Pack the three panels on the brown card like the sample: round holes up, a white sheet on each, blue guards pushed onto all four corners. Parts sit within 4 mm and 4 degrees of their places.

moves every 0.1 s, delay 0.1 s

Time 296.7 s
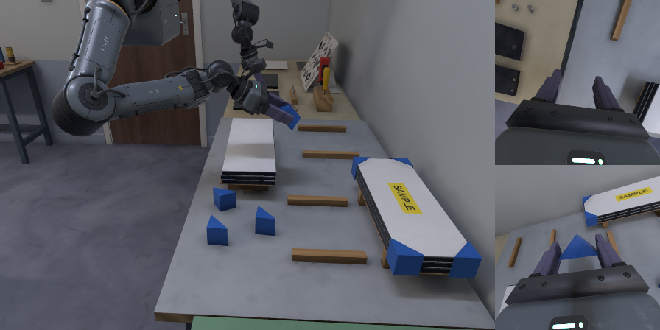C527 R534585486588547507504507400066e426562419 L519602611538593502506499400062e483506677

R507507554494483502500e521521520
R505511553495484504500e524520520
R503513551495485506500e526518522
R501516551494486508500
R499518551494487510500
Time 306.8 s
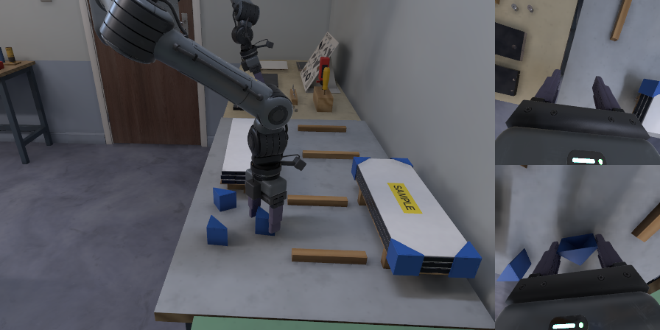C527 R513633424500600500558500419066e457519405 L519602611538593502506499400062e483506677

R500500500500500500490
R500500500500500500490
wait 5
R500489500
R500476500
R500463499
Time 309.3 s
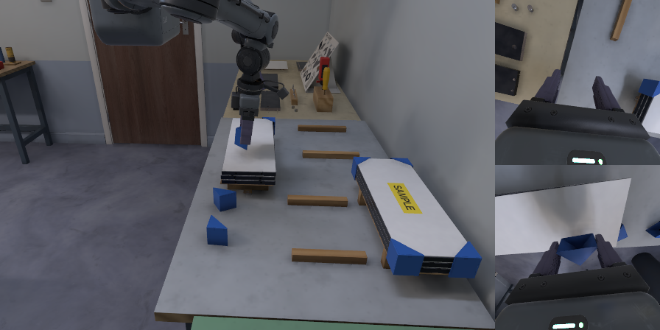C527 R500601485490599504498504400066e483506419 L519602611538593502506499400062e483505677

R489500551500516503500
R489499551500516503500
R489499551501516503500e529507536
R489499551501516503500e526506537
R490499550501515502500e524506539
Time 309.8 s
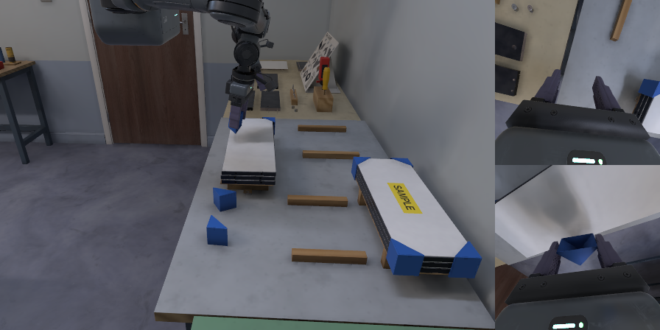C527 R494601514486599509468504405066e500510438 L519602611538593502506499400062e483506677

R490499551500515502500
R489500551500516503500
R489499552501516503500
R490499551501516503500
R490500550501515503500
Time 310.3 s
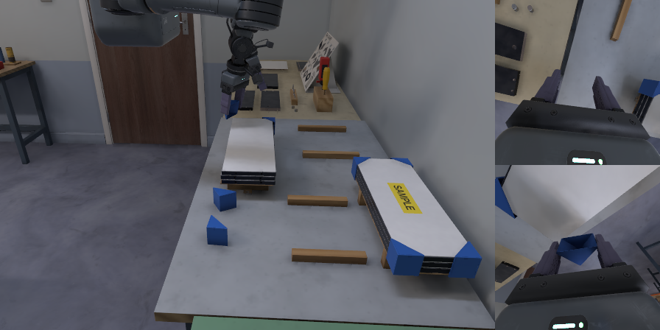C527 R488600542484598514441502419066e511516463 L519602611538593502506499400062e483506677

R491503548501515502500
R492507543500513502500
R495515529500509502500
R499524514501506501500e498514512
R501529502
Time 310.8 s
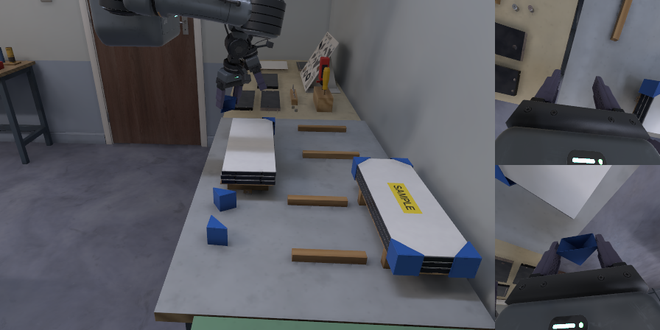C527 R485607562483597518426499433066e512523480 L519602611538593502506499400062e483506677

R503529497
R503526497
R503522497
R502513498
hold
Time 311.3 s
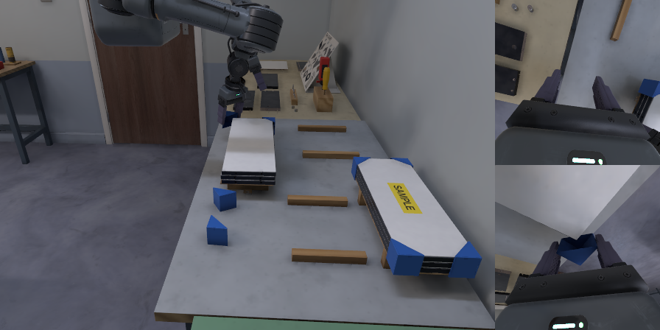C527 R486619561484597518426500433066e510530479 L519602611538593502506499400062e483506677

hold
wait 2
R502499497
R505498494
R507499492
R507500492499500499500
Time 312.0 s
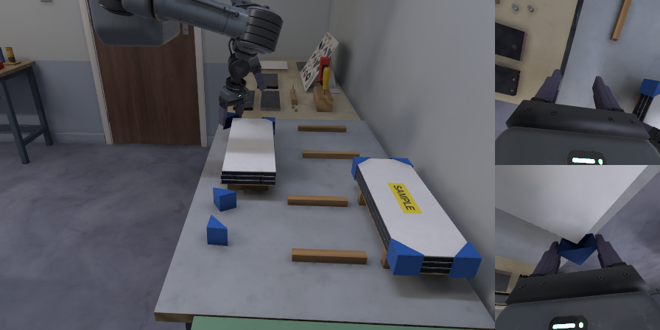C527 R488619559484597518426500433066e510530477 L519602611538593502506499400062e483506677

R505502494495500496500
R504503496492500493500
R505502496490500491500
R506501494489500490500e503485532
R507501492492500493500e503482523
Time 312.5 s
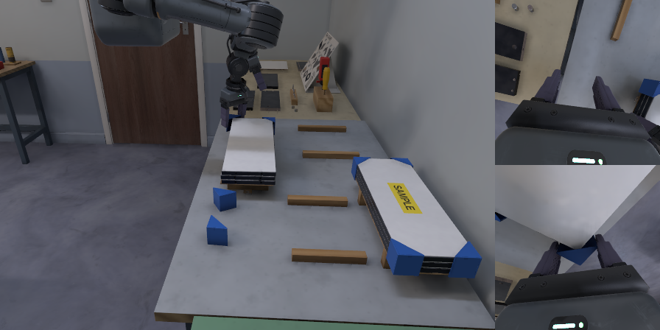C527 R490620557492599508426500433066e511527483 L519602611538593502506499400062e483506677

R506500494e502487508
R504500495499500499500e502491500
R502500496500500500510e501496497
R501499498500500500500
R501500499
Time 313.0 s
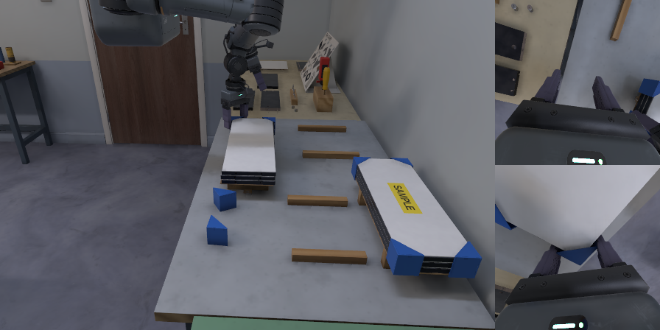C527 R493621553499600501426500433066e512521488 L519602611538593502506499400062e483506677

hold
hold
hold
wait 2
R500488500
R500476499500500500503
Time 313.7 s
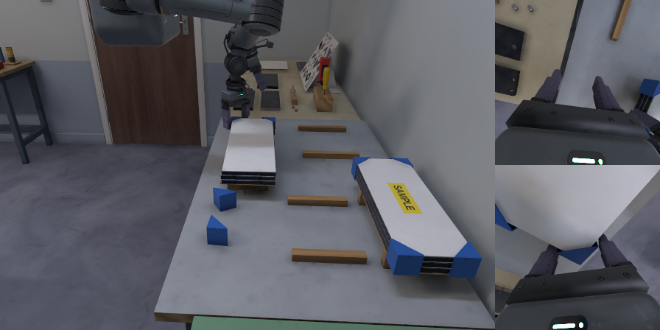C527 R493620553499600501426500433076e512520488 L519602611538593502506499400062e483506677

R501468491500503500500e504467492
R500468480500506500500e503465484
R498480465499510500500e501479467
R498494453500514500500
R497501447500515500500
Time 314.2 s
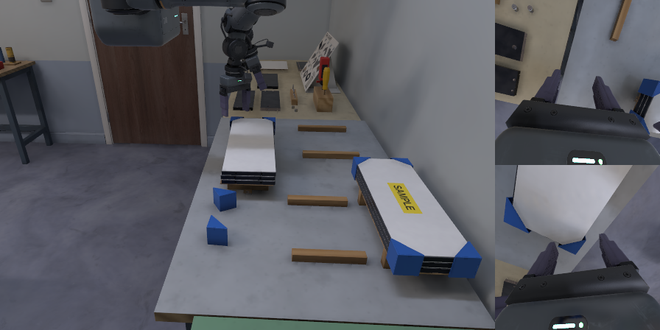C527 R492606542500600501418500443079e513508474 L519602611538593502506499400062e483506677

R497502447499515501500
R497503448499516501500
R497503448500516500500e481496445
R497502447500515500500
R498502448499515500500
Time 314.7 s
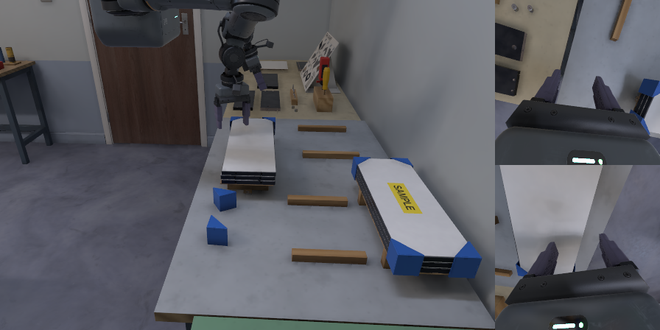C527 R491607515499600501406500467079e506508449 L519602611538593501506499400062e483506677

R498502449499516500500
R498502448500516500500e455503444
R498502447500515500500
R497502447499515500500
R498501448499515500500
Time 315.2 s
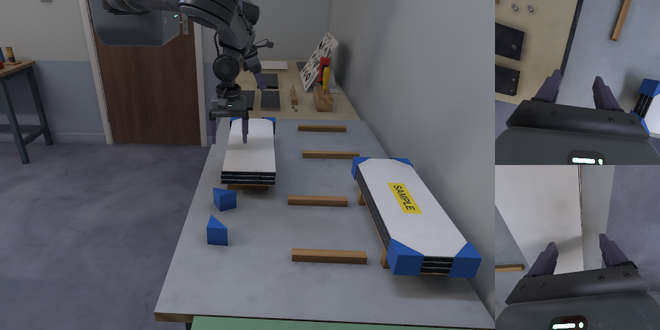C527 R490608486500600501400500496079e484508419 L519602611538593501506499400062e483506677

R498502448500516500500
R497503448500516500500
R497507450499515500500
R498518460499512500500
R499529471499508500500
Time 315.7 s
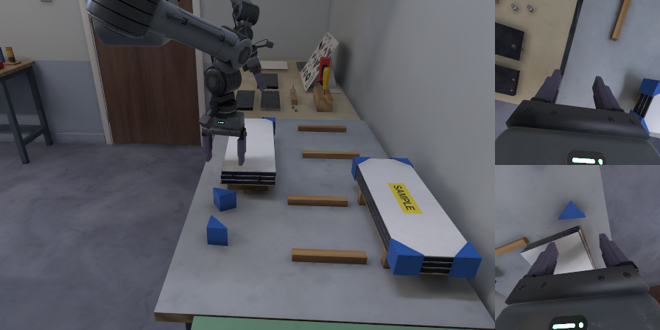C527 R488610457500600500403500526079e452509402 L519602611538593501506499400062e483506677

R500530485500504500500
R500525496500502499500
R500514500
hold
hold
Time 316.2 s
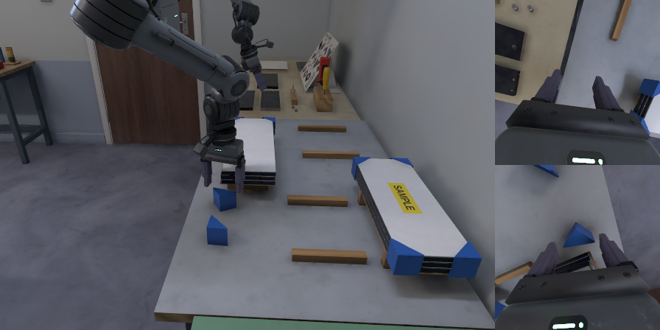C527 R488623449500600500406500534079e449513401 L519602611538593502506499400062e483506677

hold
hold
R500509500
R500519500500499500500
R500522501
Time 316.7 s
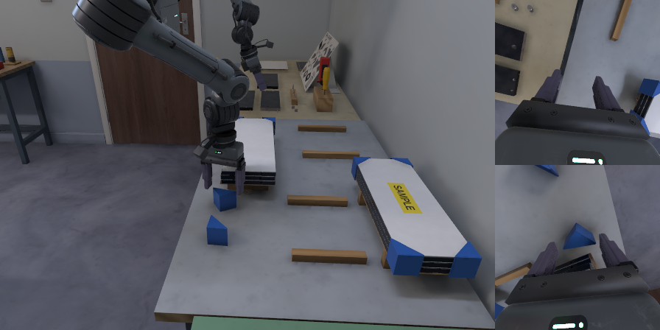C527 R488628449500600500406500533079e450514402 L519602611538593502506499400062e483506677

R500519501
R500512500
R500504500
hold
R500499500500500500460
R500499500500500500460
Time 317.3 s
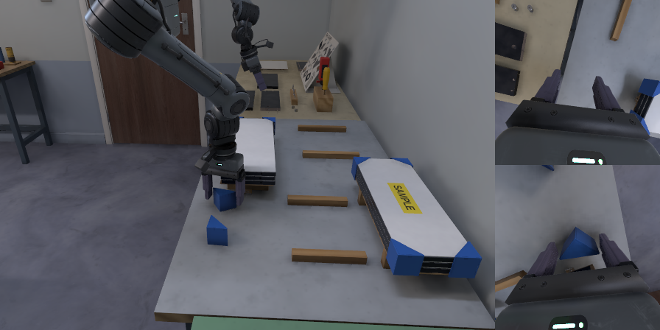C527 R488633449500600500406500533079e453516403 L519602611538593502506499400062e483506677

R500500500500500500460
R500500500500500500460
R500500500500500500490
R500500500500500500490
R500500500500500500490
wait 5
R500489500 L503503490499496502492
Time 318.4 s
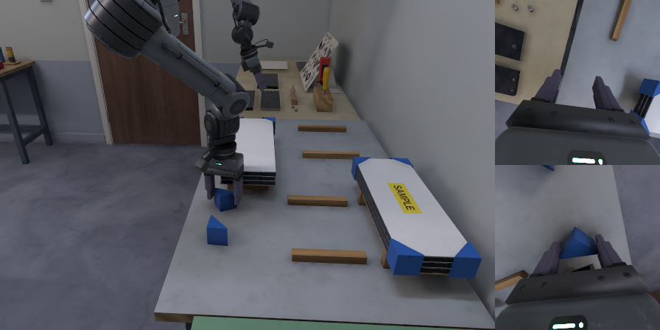C527 R488633449500600500406500533066e453516403 L519602611538593502506499400062e483506677

R500478500 L506506479498492505500
R499470498498504501500 L509508470497490507500
R495469499496509503500 L509509466497488508500
R491478501495512504500 L509510465497487509500
R490489501494514504500 L509510464496486509500e530502462
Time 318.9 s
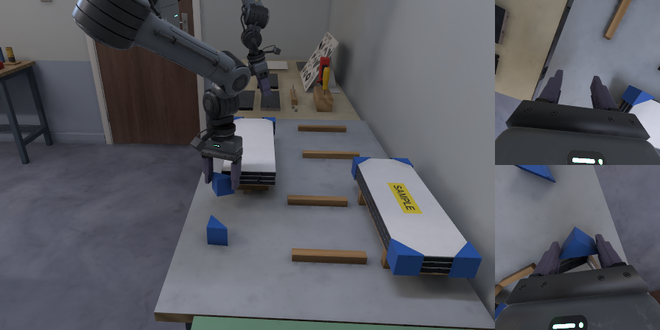C527 R486620449498600496409500541066e449513401 L522606597526596503524497403054e499506663

R489496501493516505500 L509509465496487509500
R489498501493516505500 L510509465496487508500
R490499502493516505500 L510509464496487508500
R491500502493516504500 L509509463496487509500
R497504505495512503500 L509509464496487509500
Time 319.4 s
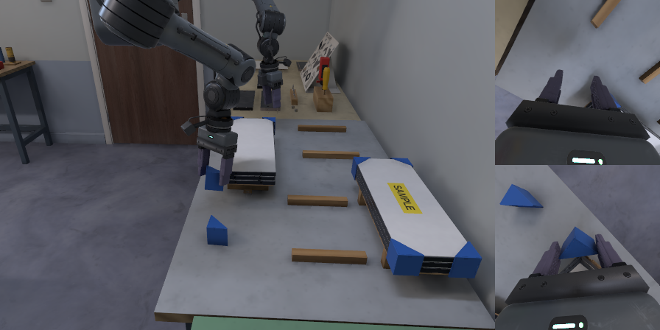C527 R480618450485598485427500569066e461514405 L528612575507600500551496414054e513511640

R502506507497508502500 L509510465496487508500
R502504505 L507511467497488507500
L505512470497490506500
L499515479498494504500
L496515488
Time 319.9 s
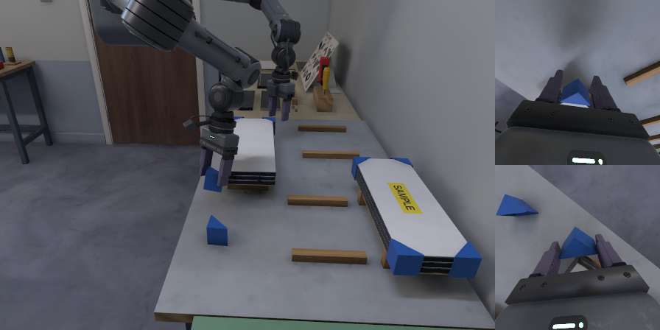C527 R480619452483597483432501574066e466515408 L531618558495600495567500426054e517519626

L497509496
hold
hold
hold
hold
R503500503
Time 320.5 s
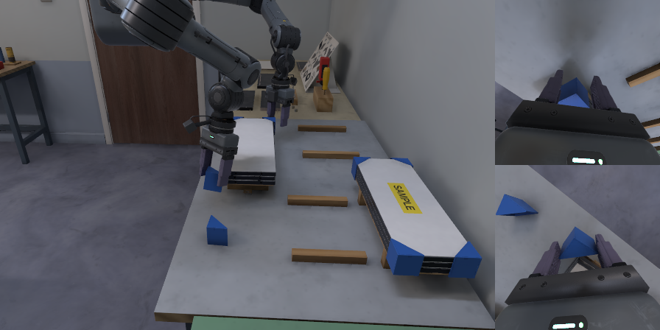C527 R480619452483597483432500574066e466515408 L530621557495600495567500426054e517520625

R506499506 L500500500
R508499507
R507501506501500500500
R505502505504500496500
R505503504507500492500
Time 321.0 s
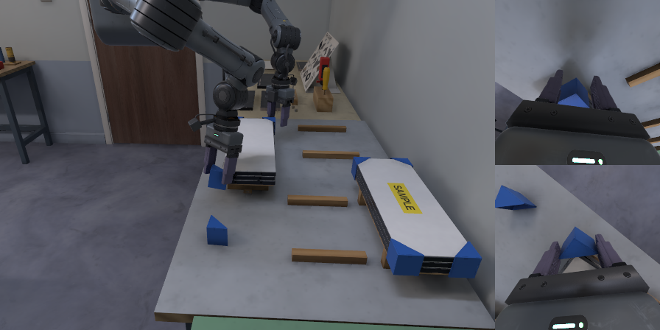C527 R484620455483597485432500574066e467515409 L530621557495600495567500426054e517520625

R504503504510500490500
R505502505510500490500
R506501505506500493500
R505500505502500497500
R505500505501500499500
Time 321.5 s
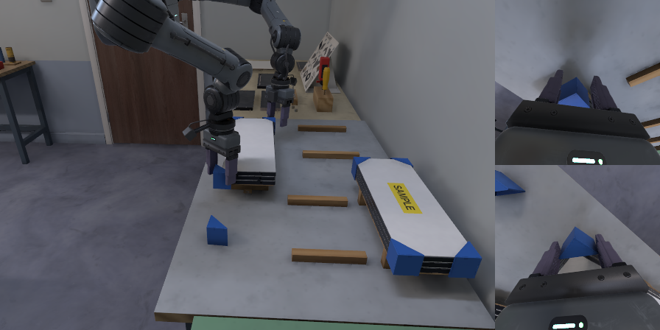C527 R486621457498600498432500574066e456515404 L530621557495600495567500426054e517520625

R505500504501500499510
hold
hold
hold
R499500500 L499500499
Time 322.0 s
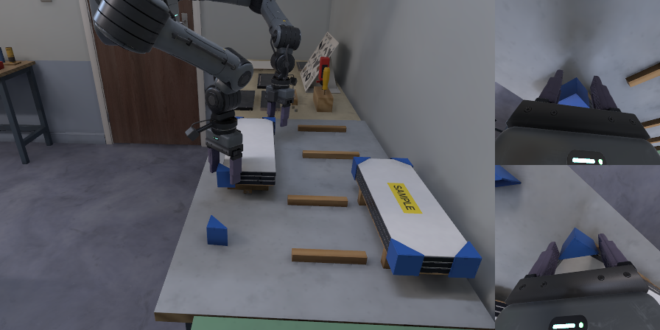C527 R488621459499600499432500574076e456515404 L530621557495600495567500426054e517520625

R496500497501501499500 L496500497e501497498
R494500494503501497500 L493500494
R492500493504500496500 L492500493
R492500494504500496500 L492501493
R496500497
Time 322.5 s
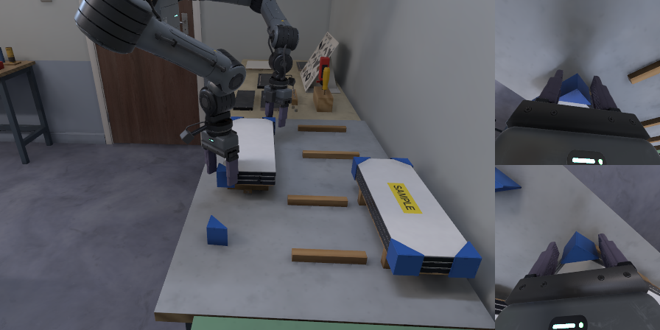C527 R485621456504600503433500574076e445514401 L527621555495600495567500426054e518520623

L499500499
hold
R500500500500500500478
hold
hold
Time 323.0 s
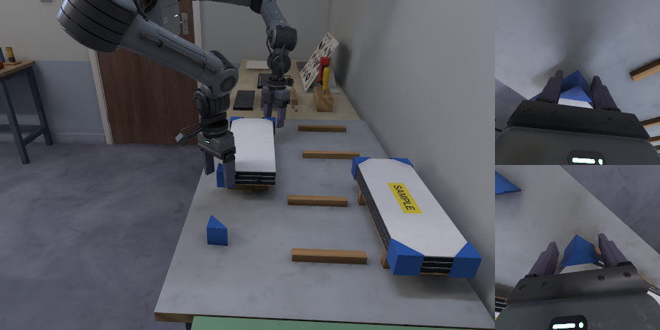C527 R485621456505600505433500574076e443514400 L526621554495600495567500426054e518520623

hold
hold
hold
hold
hold
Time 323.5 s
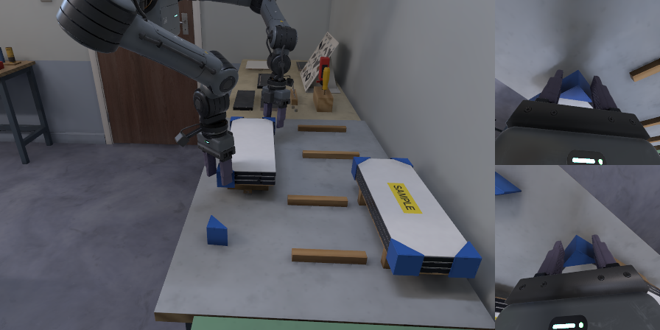C527 R484621456505600505433500574054e443514400 L527621554495600495567500426054e518520623

R501500500
R503500502 L498500499
R505500503 L495500497
R505500504 L494500496
R505500503 L495500496
R504500504 L497500496
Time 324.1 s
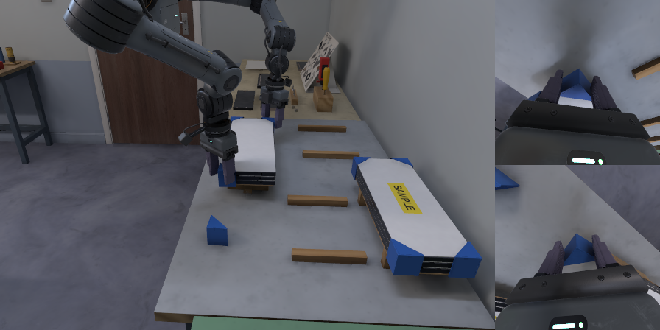C527 R487621457505600505433500574054e447514401 L525621553495600495567499426054e518521622

R502500505 L497500495
R502500506 L497500494
R502500506 L497500493
hold
hold
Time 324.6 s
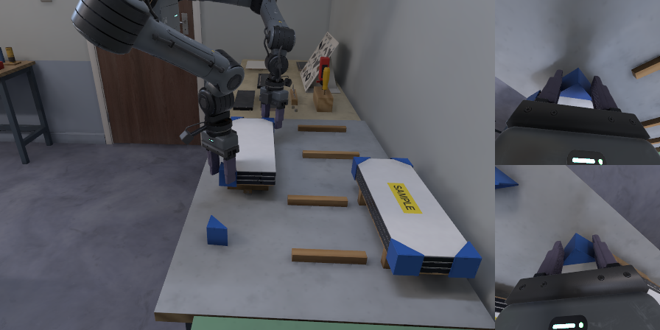C527 R487621458504600503434501575055e449515401 L525621552496600497567500425055e518521620

hold
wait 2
R501500502502499499524 L498500498498499501507
R499499498 L500500502
R494496493 L504498506
R490489489 L508494509
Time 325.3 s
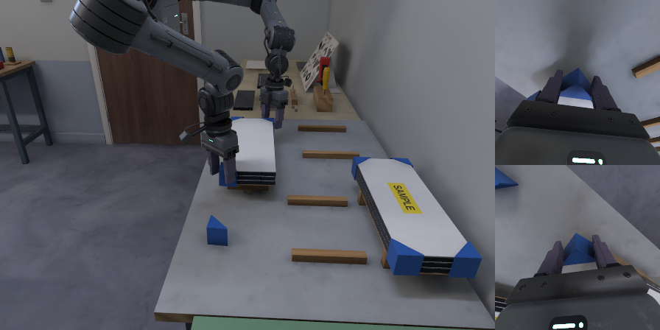C527 R486620457505600504433500575055e445514401 L525621553495600496567500426054e518520622

R492477485499500501500 L508483507
R496469480498500502500 L505473505
R500483467497501504500 L504473503
R503502453495503507500 L502480502
R504511447494503508500 L501490500
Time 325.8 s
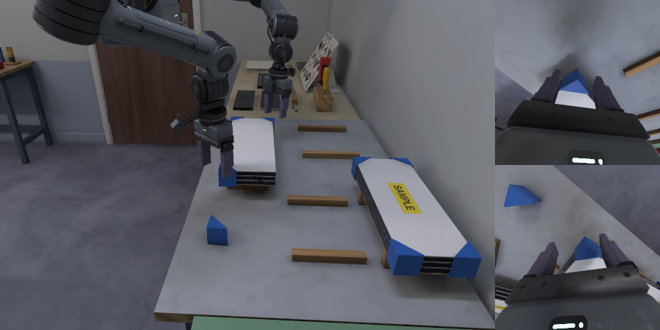C527 R484611447502600502434500575079e434511399 L528611556495600495567500426062e518515626

R504512447493502507500
R503514449493502507500
R503515454494503506500 L499500500
R502518470496502504500
R500519486
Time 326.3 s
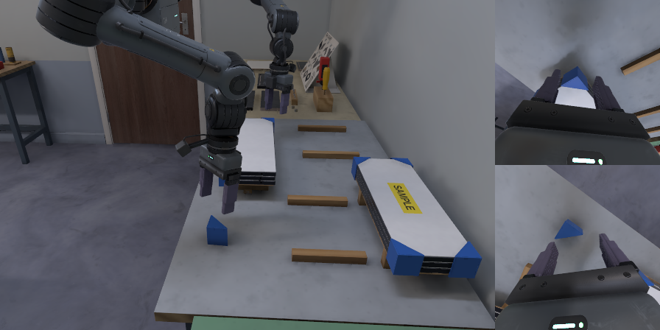C527 R485619417487599490438500579079e438512399 L528608556495600495567500426062e518513627

R499513495e507500500
hold
hold
hold
hold
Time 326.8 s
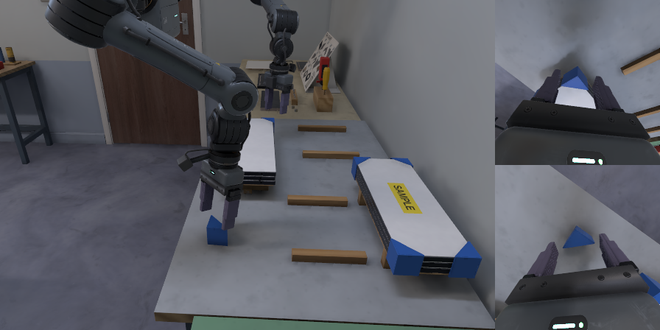C527 R485623415486599489438500579079e439512400 L528608556495600495567500426062e518513627

hold
R499509500
R499519499
R498522499
R499519499
R499511499
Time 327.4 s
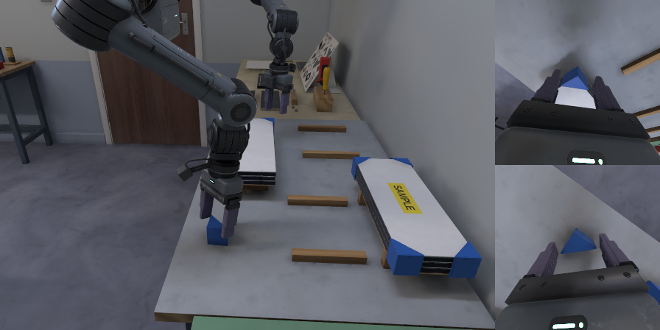C527 R485630414486599489438500579079e442514400 L528608556495600495567500426062e518513627

R500504499
hold
hold
R500499500500501500460
R500500500500501500460
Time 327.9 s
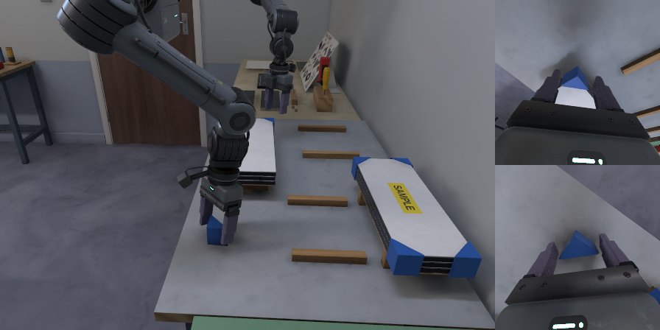C527 R485633414486599489439500579079e444515400 L528608556495600495567500426062e518513627

R500500500500500500460
hold
R500500500500500500460
R500500500500500500490
R500500500500500500490
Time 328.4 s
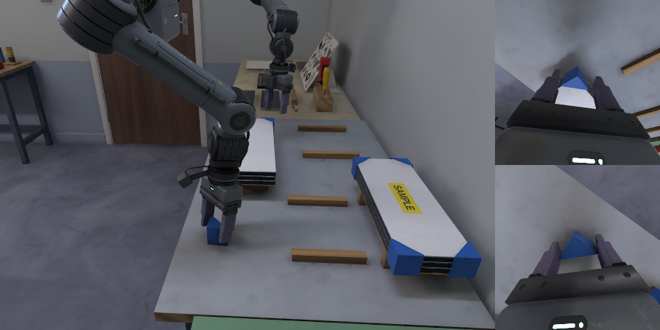C527 R485633414486599489439500579066e444515400 L528608556495600495567500426062e518513627

R500500500500500500490
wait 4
R500489500 L494500501500506499492
R501477501500499500500 L488500502500513499500
R504471503499495500500 L484500502500516498500e500495502
R508470506498491501500 L483500502500517498500e500495501
R512479509498487501500 L483500503500518498500e500495501
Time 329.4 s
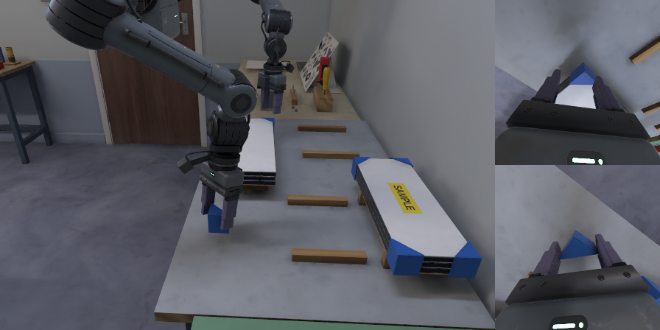C527 R486621415487598487433501574066e440512400 L522608557497600496549498413054e518512627

R515489511497484501500 L484500503500518499500
R515496512497482501500 L483500502500518499500
R516498512497482500500 L483500502500518498500
R516500511497483500500 L483500502500518498500
R515500512497483500500e521499506 L482500502500518498500
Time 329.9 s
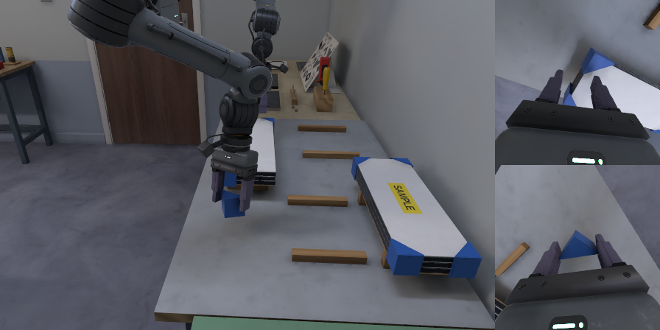C527 R494618421492597479414504551066e447512401 L513608558498600497519497402054e518510628

R516500512497482500500 L483500502500517498500
R516500512497482500500 L483500502500517499500
R515500512497483500500 L483500502500518499500
R516499512497483500500 L483500502500518498500
R516499512497483500500 L483500502500518498500
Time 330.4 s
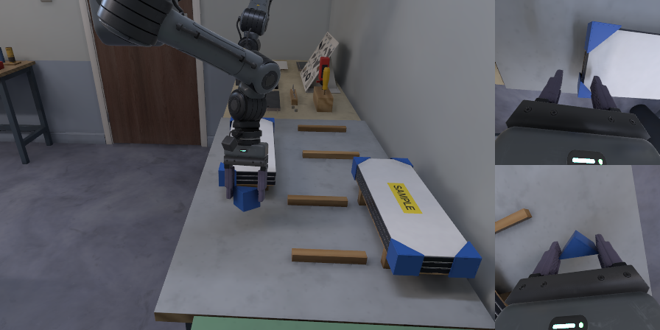C527 R504618428501596471401505516066e460513405 L503608560501600497481497402054e518510627

R516500512498483500500 L483500502500518499500
R516500512498482500500 L483500502500517499500e502497497
R516499512497482501500e517498508 L482500502500517498500e501497494
R516499512497483501500 L483500502500518498500e502499495
R517499512497483500500 L483501502500518498500e502501495
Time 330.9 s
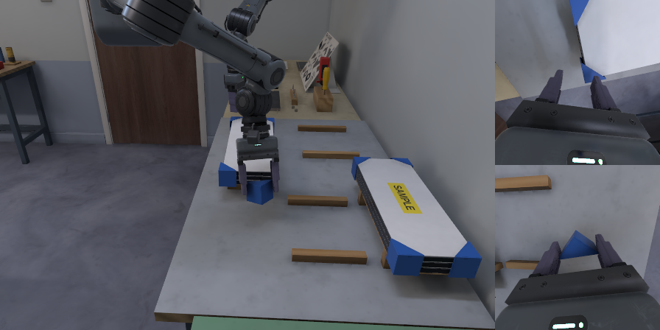C527 R513617435510594468402504482066e468512409 L493608561503600496449498414054e519509624

R516500512497482500500 L483503501500518498500e502503493
R516500513497482500500 L484507500500517499500e502506493
R516500513497483500500 L489516499500513499500e502511493
R516499514497483500500 L495523497500509499500
R516500513497483500500 L500524496500505499500
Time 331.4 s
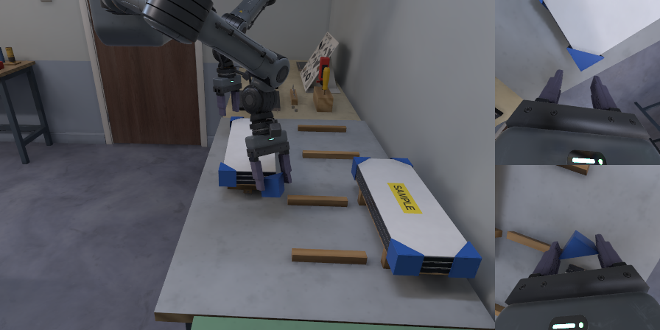C527 R522617442521592467413502450066e475513413 L486615560505600495427500432054e519514620

R514501514498483500500 L502521496
R508504515499487500500 L502512498
R502506513499492500500 L501504499
R500504508499496500500
hold
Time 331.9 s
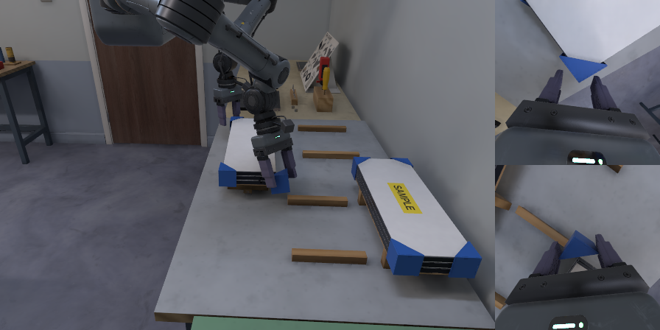C527 R526619449527591470426500433066e479514415 L487621559505600495426500433054e519518619

L500500500
hold
hold
R497500503
R494499506
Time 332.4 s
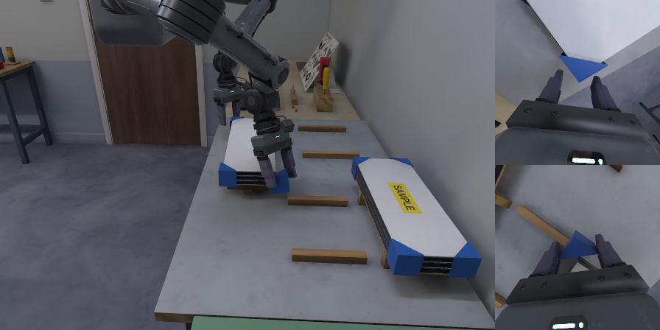C527 R526619449527591470426500433066e479514415 L487621559505600495426500433054e519518619

R492500508
R493501507501500501500
R495502506504500504500
R496503505508500507500
R496503504510500509500
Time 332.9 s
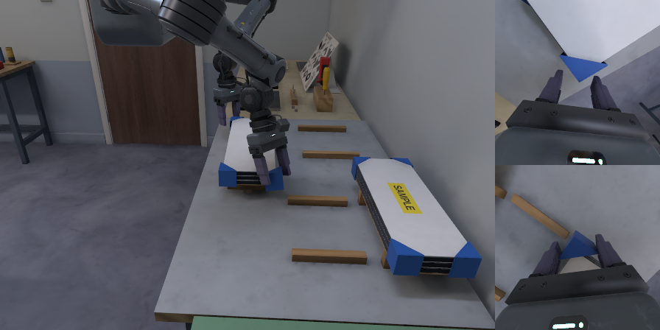C527 R522620453522594475426500433066e478514415 L487621560505600495426500433054e519518619

R495502504511500509500
R495501505507500506500
R496501505503500503500
R496501506
R496500505500500500510
